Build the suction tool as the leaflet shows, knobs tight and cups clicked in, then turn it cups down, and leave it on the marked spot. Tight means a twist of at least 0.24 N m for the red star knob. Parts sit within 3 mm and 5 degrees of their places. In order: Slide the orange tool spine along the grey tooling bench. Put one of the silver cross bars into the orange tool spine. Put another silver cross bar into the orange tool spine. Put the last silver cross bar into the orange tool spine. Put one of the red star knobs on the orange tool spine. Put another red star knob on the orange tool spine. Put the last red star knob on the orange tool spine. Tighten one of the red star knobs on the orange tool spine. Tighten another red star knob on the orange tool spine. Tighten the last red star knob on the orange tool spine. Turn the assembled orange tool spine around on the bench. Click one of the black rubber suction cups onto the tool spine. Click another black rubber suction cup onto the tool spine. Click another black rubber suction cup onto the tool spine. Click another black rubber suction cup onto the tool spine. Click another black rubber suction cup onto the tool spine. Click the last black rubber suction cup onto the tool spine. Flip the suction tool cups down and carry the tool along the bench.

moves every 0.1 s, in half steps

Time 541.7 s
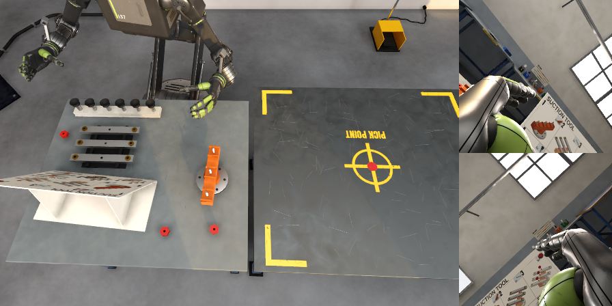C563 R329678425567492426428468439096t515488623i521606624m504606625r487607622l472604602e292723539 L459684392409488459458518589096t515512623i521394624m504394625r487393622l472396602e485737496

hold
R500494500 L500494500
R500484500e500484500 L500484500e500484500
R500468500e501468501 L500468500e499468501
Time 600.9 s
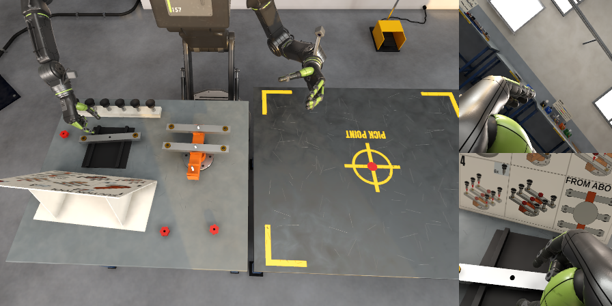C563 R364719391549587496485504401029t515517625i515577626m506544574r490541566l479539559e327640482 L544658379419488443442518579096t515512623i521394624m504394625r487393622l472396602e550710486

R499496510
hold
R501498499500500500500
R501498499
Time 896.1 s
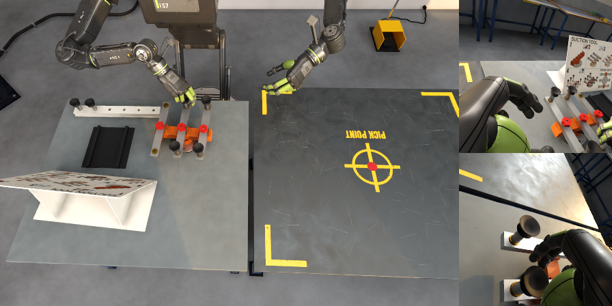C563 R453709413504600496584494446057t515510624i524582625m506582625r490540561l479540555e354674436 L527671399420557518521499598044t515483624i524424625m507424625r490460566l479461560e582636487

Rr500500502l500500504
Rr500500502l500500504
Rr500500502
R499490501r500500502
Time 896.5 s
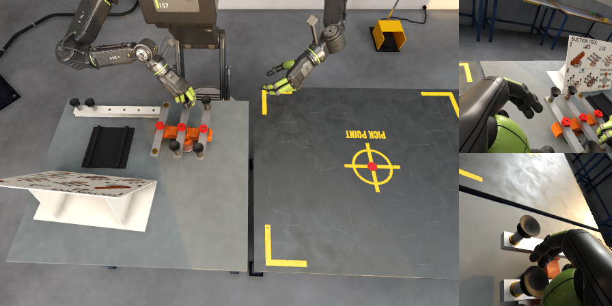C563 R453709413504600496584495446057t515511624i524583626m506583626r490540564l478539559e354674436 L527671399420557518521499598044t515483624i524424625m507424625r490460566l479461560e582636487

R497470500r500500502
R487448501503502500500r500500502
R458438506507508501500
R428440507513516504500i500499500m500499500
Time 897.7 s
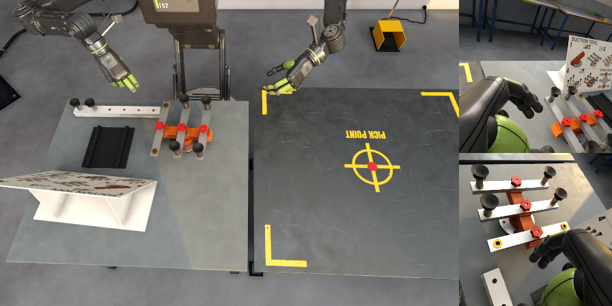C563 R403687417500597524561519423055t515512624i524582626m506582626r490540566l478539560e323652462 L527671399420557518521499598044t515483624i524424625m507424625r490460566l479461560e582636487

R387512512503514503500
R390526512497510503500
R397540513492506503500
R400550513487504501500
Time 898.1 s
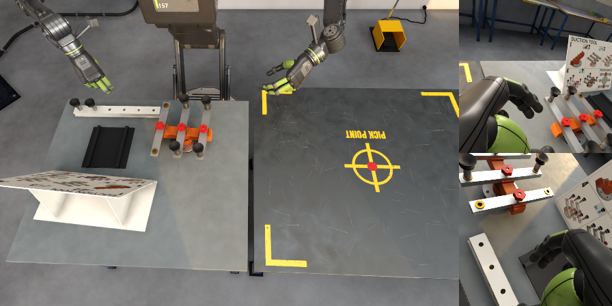C563 R379693419501597523554519418055t515512624i524582626m506582626r490540566l478539560e315643485 L527671399420557518521499598044t515483624i524424625m507424625r490460566l479461560e582636487

R405560513483502500500
R410566512480500500500
R411566510479498502500
R417562510479498502500e504474541
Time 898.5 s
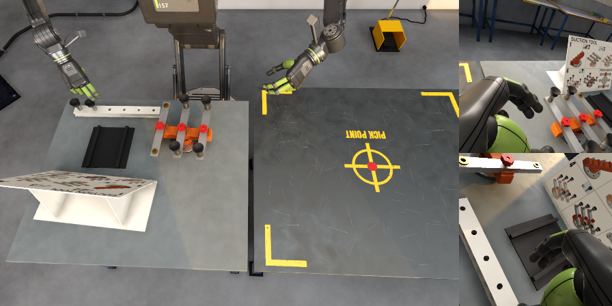C563 R359707421501600509554507416055t515512624i524582626m506582626r490540566l478539560e314632501 L527671399420557518521499598044t515483624i524424625m507424625r490460566l479461560e582636487

R429554509483498500500
R452536506489498500500
R476518504
R493504501499500501500
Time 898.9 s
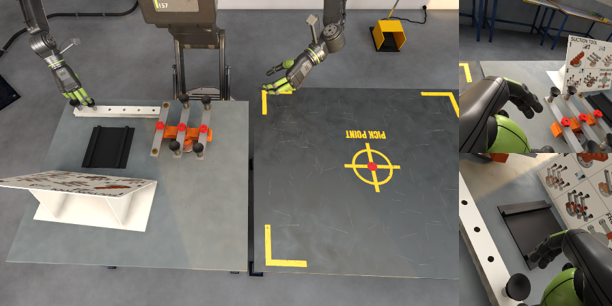C563 R348716422501600500554500416055t515512624i524582626m506582626r490540566l478539560e315631504 L527670399420557518521499598044t515483624i524424625m507424625r490460566l479461560e582636487

hold
hold
hold
hold
R501498499
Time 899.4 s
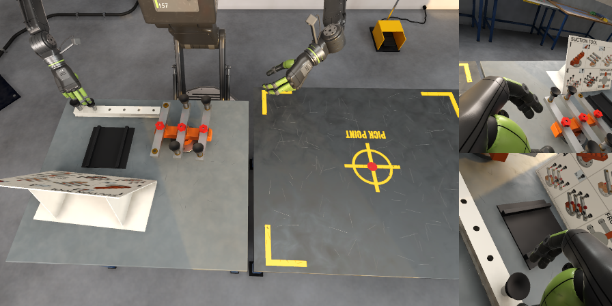C563 R348716422500600500554500416055t515512624i524582626m506582626r490540566l478539560e315631505 L527671399420557518521499598044t515483624i524424625m507424625r490460566l479461560e582636487

R503498497
hold
hold
hold
R500528503
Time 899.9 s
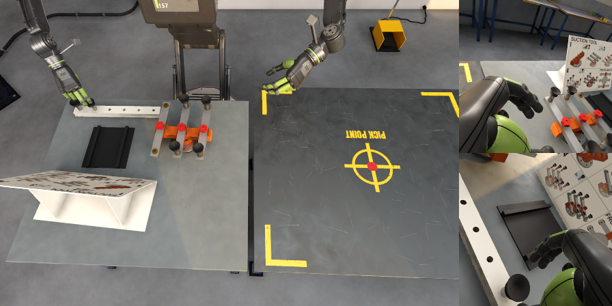C563 R348716422500600500554500416055t515512624i524582626m506582626r490540566l478539560e315631504 L527671399420557518521499598044t515483624i524424625m507424625r490460566l479461560e582636487

R500554506
R499554504
R499538501
R500520500
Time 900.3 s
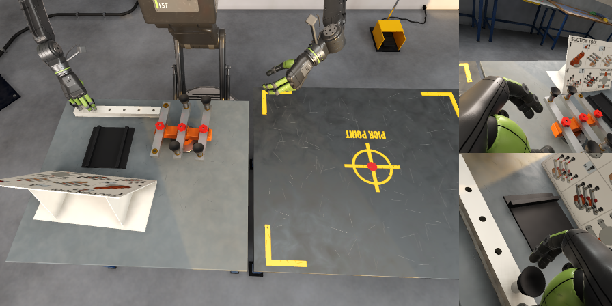C563 R349726423501600500554500416055t515512624i524582626m506582626r490540566l478539560e314634500 L527671399420557518521499598044t515483624i524424625m507424625r490460566l479461560e582636487

R500506500
hold
hold
Rt500505500i500495500m500494500
hold
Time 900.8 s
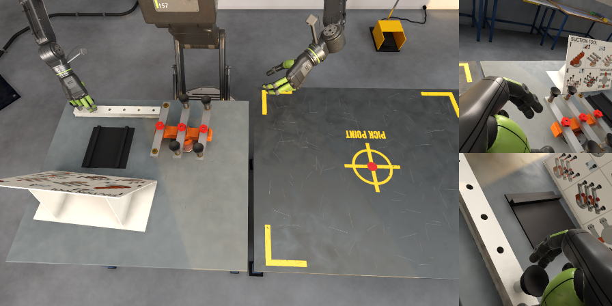C563 R349727423500600500554500416053t515513624i524581626m506581626r490540566l478539560e314635500 L527671399420557518521499598044t515483624i524424625m507424625r490460566l479461560e582636487

Rt500505500i500495500m500494500
Rt500504500i500495500m500494500
Rt500504500i500495500m500494500
Rt500504500i500494500m500494500
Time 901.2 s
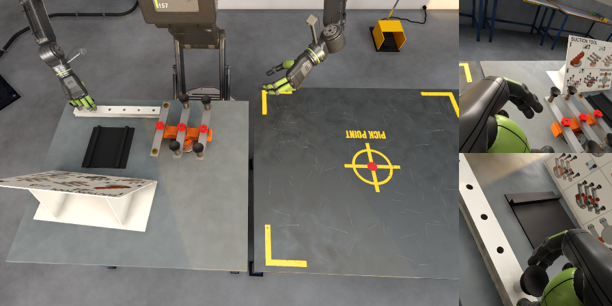C563 R349727423500600500554500416040t515519624i524574626m506572626r490540566l478539560e314635500 L527671399420557518521499598044t515483624i524424625m507424625r490460566l479461560e582636487

Rt500504500i500494500m500494500
Rt500504500i500494500m500494500
Rt500504500i500494500m500494500
Rt500504500i500494500m500499500
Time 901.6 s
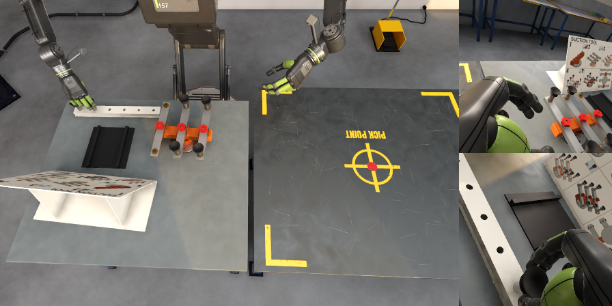C563 R349727423500600500554500416028t515523624i524566626m506566626r490540566l478539560e314635500 L527671399420557518521499598044t515483624i524424625m507424625r490460566l479461560e582636487

Rt500504500i500494500
Rt500501500i500498500m500498499
Rt500507499i499496499m500493498r500500499l501500499
Rt501515496i499492497m500491497r500500497l501500497
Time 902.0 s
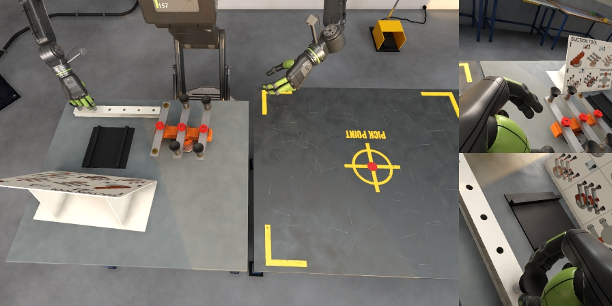C563 R349727422500600500554500416025t515524625i524564626m506564626r490540566l479539559e314635500 L527671399420557518521499598044t515483624i524424625m507424625r490460566l479461560e582636487

hold
Rt501515496i499491497m500492497r500500497
Rm500491497r500500497l501500498
Rl501500498
Rt501514497r500500497l500500498
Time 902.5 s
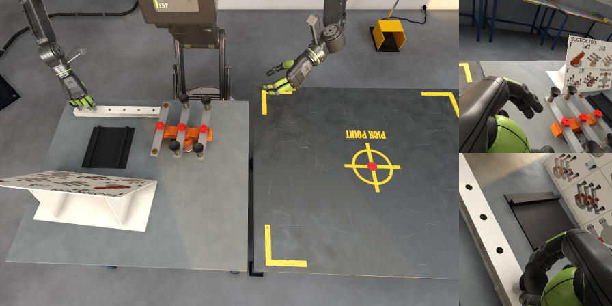C563 R349727422500600500554500416022t515527624i524563625m507564625r490540561l479539556e314635500 L527671399420557518521499598044t515483624i524424625m507424625r490460566l479461560e582636487

R500494503r500500497l500500498
R500486503t501516496i498490497m499490497l500500498
R499460501t502518495i498489497m499489496r500501498l500501498
R501432501t502519495r500501498l500501498
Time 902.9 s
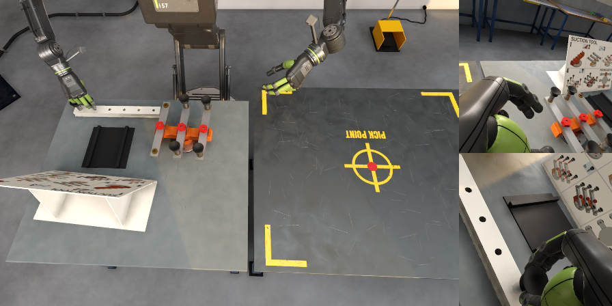C563 R348724422500600500554500416021t515527624i524562625m506563626r490540558l479540553e314633502 L527671399420557518521499598044t515483624i524424625m507424625r490460566l479461560e582636487

R508410497
R521402487r500501499l500501499
R548424466499502499500
R572454445499504499500
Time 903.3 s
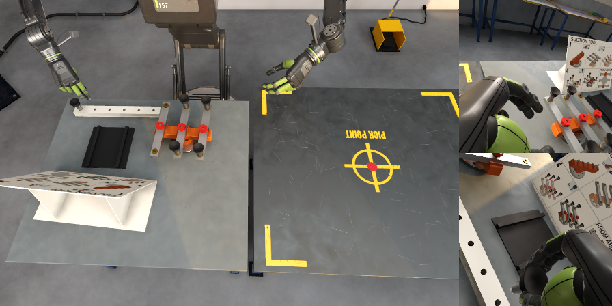C563 R354705419500600499554499416021t515527624i524562625m506563625r490541557l478541551e315630505 L527670399420557518521499598044t515483624i524424625m507424625r490460566l479461560e582636487

R585476432r499501499l500501499
R587486429497504500500
R589492430
R590492435497504500500
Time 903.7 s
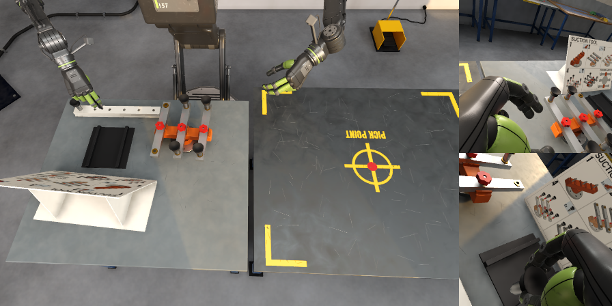C563 R373702404501600498552498414021t515527624i524562625m506563625r490542556l478542551e315644486 L527671399420557518521499598044t515483624i524424625m507424625r490460566l479461560e582636487

R590490435e529558394
R589490433499502499500
R589490433496502499500
R590490435496504499500
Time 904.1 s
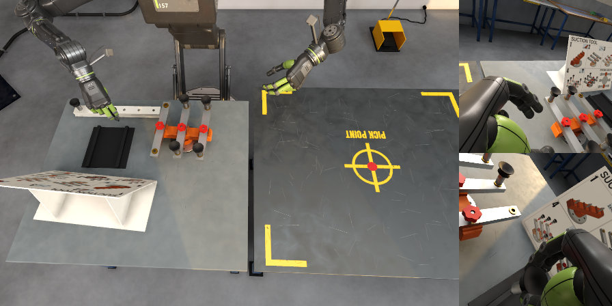C563 R390700391501600498550498414021t515527624i524562625m506562625r490542556l478542551e323656463 L527671399420557518521499598044t515483624i524424625m507424625r490460566l479461560e582636487

R589490436
R589490436497502500500
R589490436497504500500
R589492436
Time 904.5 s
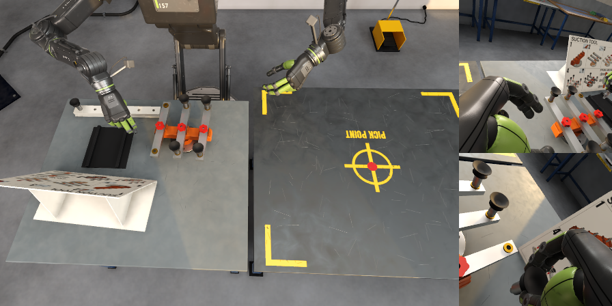C563 R413698374501600496548496412021t515527624i524562625m506562625r490542556l478542551e339662443 L527671399420557518521499598044t515483624i524424625m507424625r490460566l479461560e582636487

R580500439496502499500e575504436
R569510447496502499500
R541524470
R511534491
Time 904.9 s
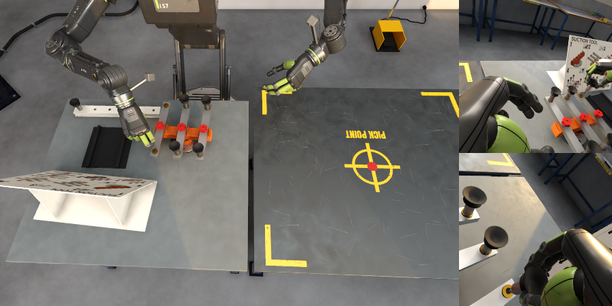C563 R428701363501600495547495412021t515527624i524562625m506562625r490542556l478542551e353664431 L528671398420557518521499598044t515483624i524424625m507424625r490460566l479461560e582636488

R496526501
hold
hold
hold
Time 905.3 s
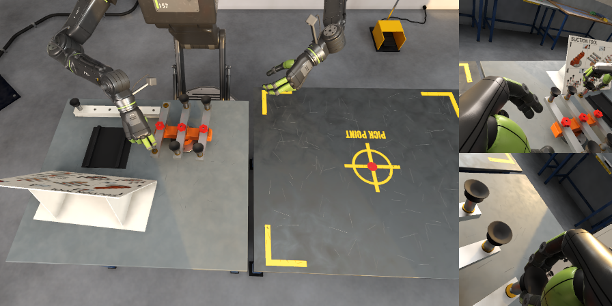C563 R428704363502600495547494412021t515527624i524562625m506562625r490542556l478542551e353666432 L527671399420557518521499598044t515483624i524424625m507424625r490460566l479461560e582636488

hold
hold
hold
R496496504
hold
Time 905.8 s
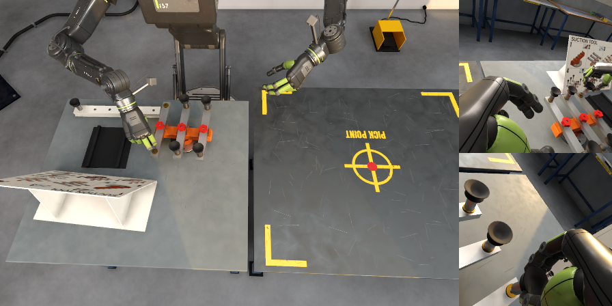C563 R428704363502600495547494412021t515527624i524562625m506562625r490542556l478542551e353666432 L527671399420557518521499598044t515483624i524424625m507424625r490460566l479461560e582636488

R497498503
hold
hold
R500498500499500501500
R501500499499500504500
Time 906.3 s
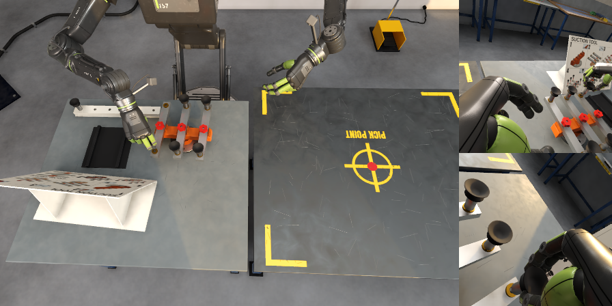C563 R428704363501600494547494412021t515527624i524562625m506562625r490542556l478542551e353666432 L527671399420557518521499598044t515483624i524424625m507424625r490460566l479461560e582636488

R501502496500500506500
R499504496
R499504499
R499506499
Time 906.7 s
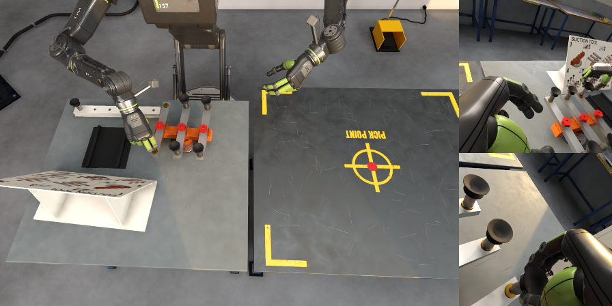C563 R428706362499600494547496412021t515527624i524562625m506562625r490542556l478542551e355666431 L527671399420557518521499598044t515483624i524424625m507424625r490460566l479461560e582636488

R497506500
R497506500
R497508503
R499508504
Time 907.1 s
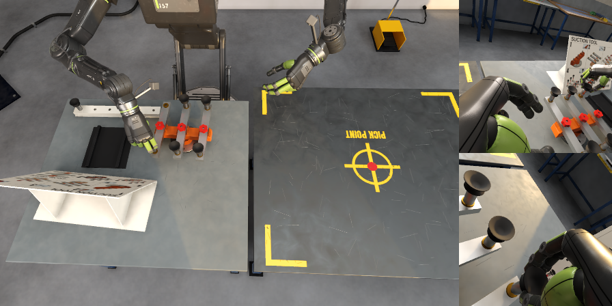C563 R428708362499600494547496412021t515527624i524562625m506562625r490542556l478542551e355667432 L527671399420557518521499598044t515483624i524424625m507424625r490460566l479461560e582636488

R499508501
R499506501
R499506501
R499508501
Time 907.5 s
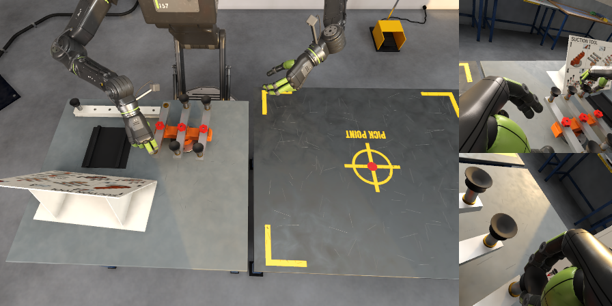C563 R428710361499600494547495412021t515527624i524562625m506562625r490542556l478542551e355668432 L527671399420557518521499598044t515483624i524424625m507424625r490460566l479461560e582636488

R497508503
hold
hold
R499498501500500500500
hold
